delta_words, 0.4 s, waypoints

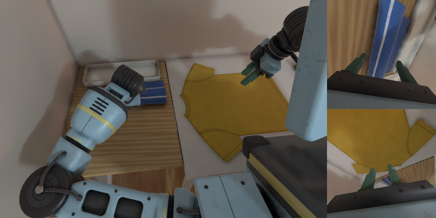R 280 438 461, -29 94 15, -27 7 -96, 35. L -112 543 473, -6 86 50, -9 -51 86, 86. Base. Camera 612, 0 80 60, 100 0 0

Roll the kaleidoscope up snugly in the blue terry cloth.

R right 0 tipaway 0 L right 1 down 2 away 2 tipaway 0 B500500500
